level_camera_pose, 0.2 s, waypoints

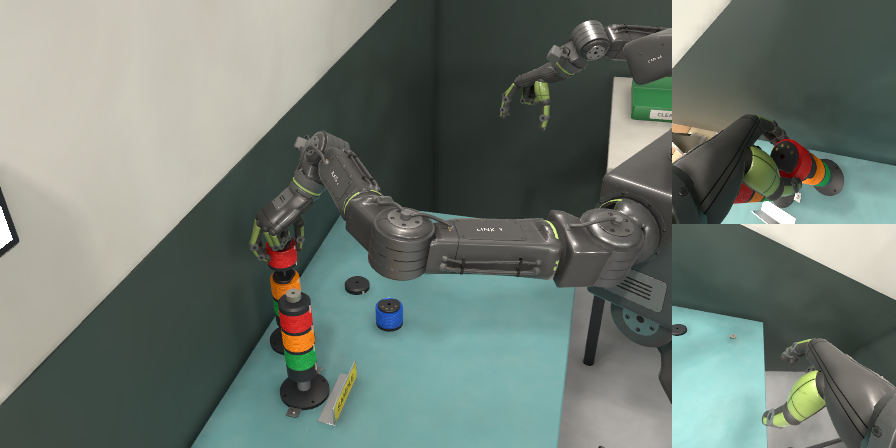R 386 681 1502, -16 98 -14, -69 -1 72, 83, tips 15 -2 124, 24 95 126, 7 96 125, -10 40 66, -22 39 60. L -156 763 1142, -1 100 5, 94 0 35, 49, tips 15 -11 125, 24 -76 125, 6 -74 125, -10 -42 56, -22 -41 51. Base. Camera 1798, -3 53 85, 100 6 0
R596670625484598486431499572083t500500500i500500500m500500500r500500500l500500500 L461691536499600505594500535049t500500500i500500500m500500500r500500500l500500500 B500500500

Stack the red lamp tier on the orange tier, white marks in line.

R596670626483598486431498572083m500501500 L461697536498600504594501535035t502470494i499515497m500516495
